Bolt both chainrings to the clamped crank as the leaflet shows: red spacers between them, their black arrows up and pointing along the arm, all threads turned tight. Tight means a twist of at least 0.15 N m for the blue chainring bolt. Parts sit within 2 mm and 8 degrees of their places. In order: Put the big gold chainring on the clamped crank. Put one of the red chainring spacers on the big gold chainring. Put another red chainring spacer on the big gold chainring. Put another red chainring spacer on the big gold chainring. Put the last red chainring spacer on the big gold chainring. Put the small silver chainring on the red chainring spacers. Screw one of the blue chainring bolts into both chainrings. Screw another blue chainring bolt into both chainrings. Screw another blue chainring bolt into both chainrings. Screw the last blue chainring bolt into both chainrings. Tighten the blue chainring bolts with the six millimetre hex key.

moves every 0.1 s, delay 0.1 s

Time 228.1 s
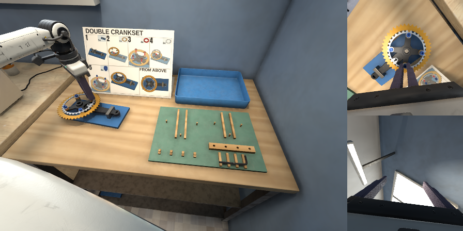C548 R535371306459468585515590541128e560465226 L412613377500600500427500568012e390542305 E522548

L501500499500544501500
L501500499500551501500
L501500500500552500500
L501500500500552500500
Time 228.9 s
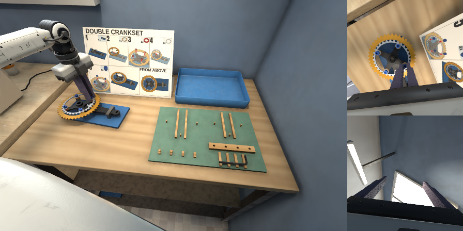C548 R535371306459468585515590541128e560465226 L412613377500600500547500588012e390542305 E522548

L501500501500551500500
L501500501500551500500
L501500501500551500500
L502500501500551500500
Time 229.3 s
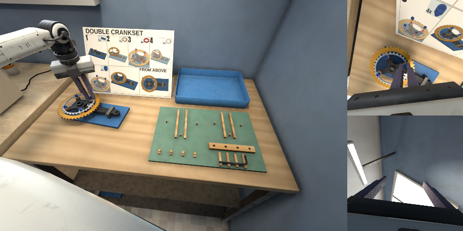C548 R535371306459468585515590541128e560465226 L412613377500600500596500529012e390542305 E522548

L502500501500551500500
L502500501500551500500
L502500501500551500500
L502500501500551500500e500497500
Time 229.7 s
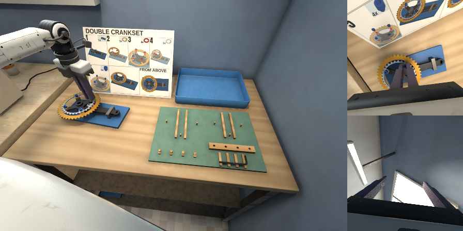C548 R535371306459468585515590541128e560465226 L412613377500600500588500453012e390543305 E522548

L503500501500551500500
L503500501500551499500
L503500501500552499500
L503500500500552499500
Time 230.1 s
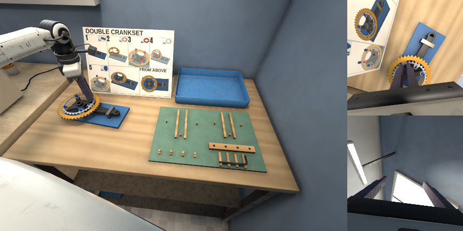C548 R535371306459468585515590541128e560465226 L411613377499600500529500404012e390542305 E522548

L503500500500551500500
L503500500500551500500
L503500500499551499500
L503500500499551499500
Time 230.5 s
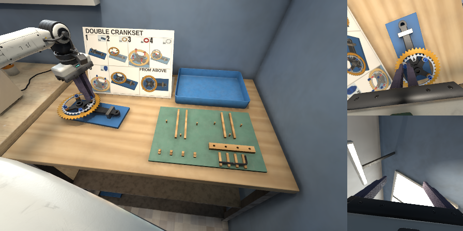C548 R535371306459468585515590541128e560465226 L411613377499600501452500412012e390542305 E522548

L503500499500551500500e501497501
L503500499500551500500
L503500499499548500510
L502500499499530500507
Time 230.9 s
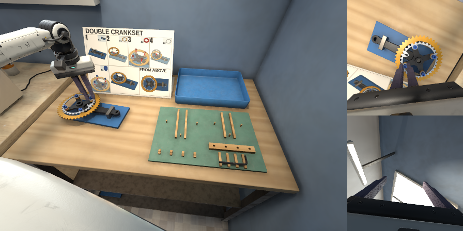C548 R535371306459468585515590541128e560465226 L412613377500600501404500472012e390542305 E522548

hold
hold
hold
hold
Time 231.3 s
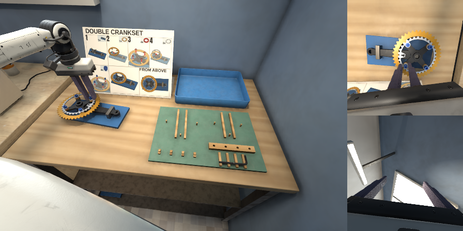C548 R535371306459468585515590541128e560465226 L412613377500600500400500498019e390542305 E522548

L500500500500496500500
L500500500500478500500
L500500500500459500500
L500500500500451500500
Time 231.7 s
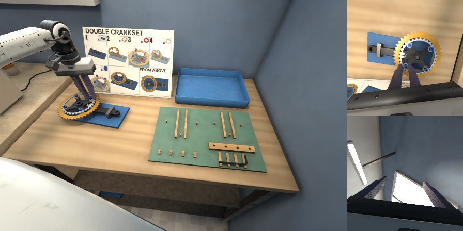C548 R535371306459468585515590541128e560465226 L412613377500600500401500483019e390542305 E522548

L500500500500449500500
L500500500500449500500
L500500500500449500500
L500500500501449500500e499497499
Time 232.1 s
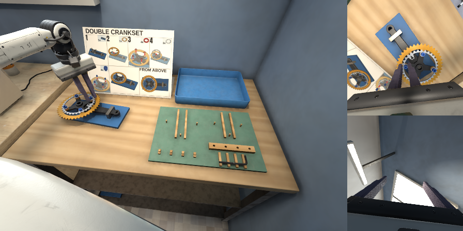C548 R535371306459468585515590541128e560465226 L412613377500600500441500419019e391543305 E522548

L500500500501449500500
L500500500500449499500
L500500500500449499500
L500500500500449500500
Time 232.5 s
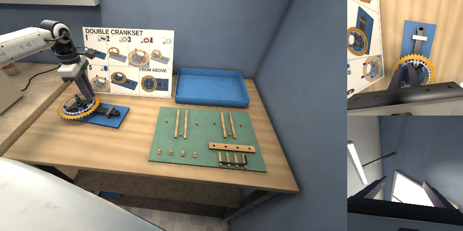C548 R535371306459468585515590541128e560465226 L412613377500600500516500401019e390542305 E522548

L500500500500449500500
L500500500501449500500
L500500500500449500500
L499500500500449500500
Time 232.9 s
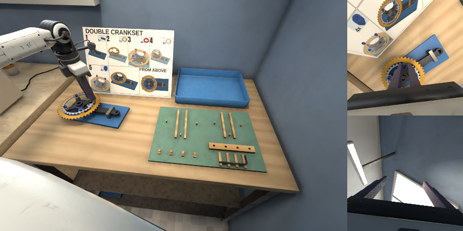C548 R535371306459468585515590541128e560465226 L412613377500600500581500442019e390543305 E522548

L500500500500449500500e500497500
L500500500500449500500
L500500500501449500500
L500500500500449500500
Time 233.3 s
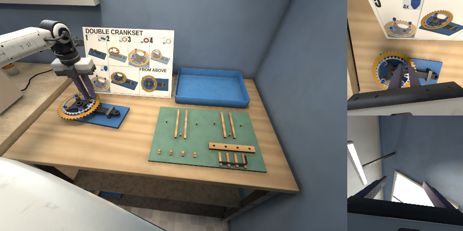C548 R535371306459468585515590541128e560465226 L412613377500600500599500517019e390542305 E522548

L500500500500449500500
L500500500500449500500
L500500500500449500500
L500500500500449500500
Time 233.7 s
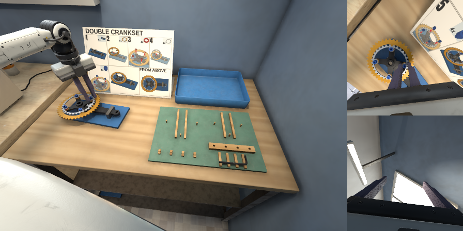C548 R535371306459468585515590541128e560465226 L412613377500600500566500576019e390543305 E522548

L500500500500449500500
L500500500500449500500e500497500
L500500500500449500500
L500500500500449500500
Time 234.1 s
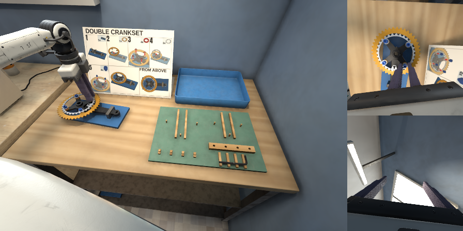C548 R535371306459468585515590541128e560465226 L412613377500600500483500599019e390542305 E522548

L500500500500453500500
L500500500500471500500
hold
L500500500500499500500
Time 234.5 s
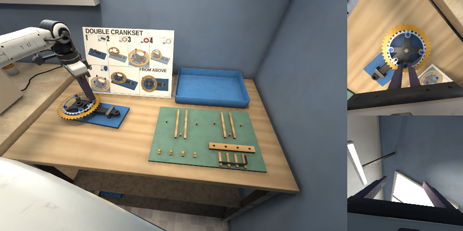C548 R535371306459468585515590541128e560465226 L412613377500600500427500569019e390542305 E522548

L500500500500500500481
hold
hold
hold
hold
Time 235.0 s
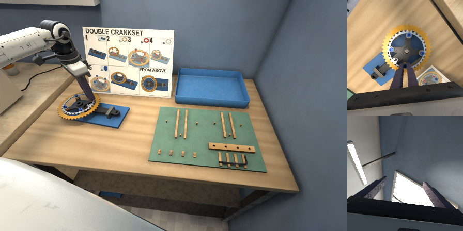C548 R535371306459468585515590541128e560465226 L412613377500600500426500568012e390542305 E522548

hold
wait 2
L501500499500522500500
L501500499500544500500
L501500499500551500500
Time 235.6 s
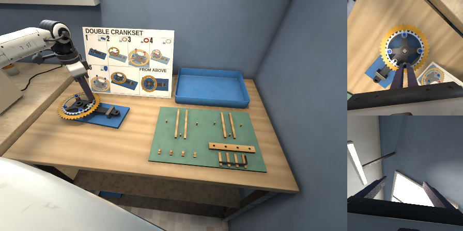C548 R535371306459468585515590541128e560465226 L412613377500600500444500583012e390542305 E522548

L501500500500552500500
L501500500500552500500
L501500500500551500500
L501500500500551500500e500496501
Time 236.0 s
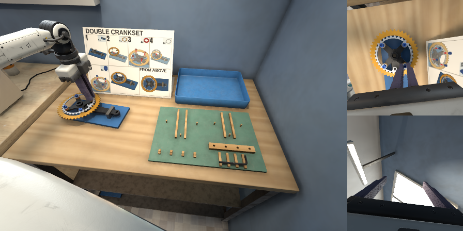C548 R535371306459468585515590541128e560465226 L412613377500600500519500598012e390543305 E522548

L501500500500551500500
L501500501500551500500
L501500501500551500500
L501500501500551500500
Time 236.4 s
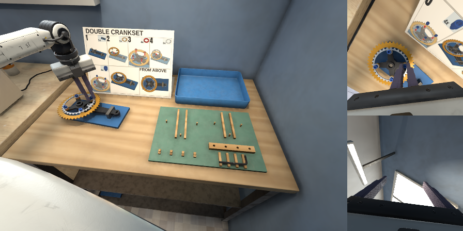C548 R535371306459468585515590541128e560465226 L412613377500600500583500556012e390542305 E522548

L501500501500551500500
L502500501500551500500
L502500501500551500500
L502500501500551500500
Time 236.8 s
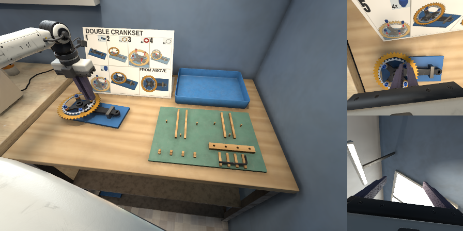C548 R535371306459468585515590541128e560465226 L412613377500600500598500481012e390542305 E522548

L502500501500552500500
L502500501500552499500
L503500501500551499500e500497500
L503500501500551499500
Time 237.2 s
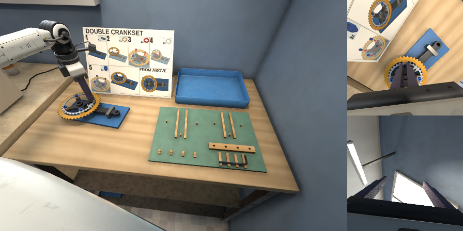C548 R535371306459468585515590541128e560465226 L411613377499600500555500417012e390543305 E522548

L503500501500551500500
L503500500500551500500
L503500500500551499500
L503500500499551499500
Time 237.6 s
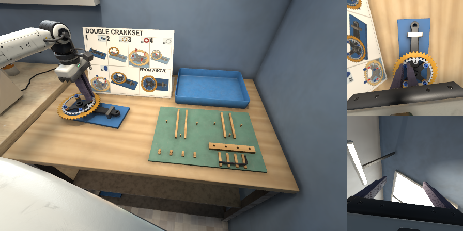C548 R535371306459468585515590541128e560465226 L411613377499600501480500402012e390542305 E522548

L503500500499552499500
L503500500499552500500
L503500499500551500500
L503500499500551500500
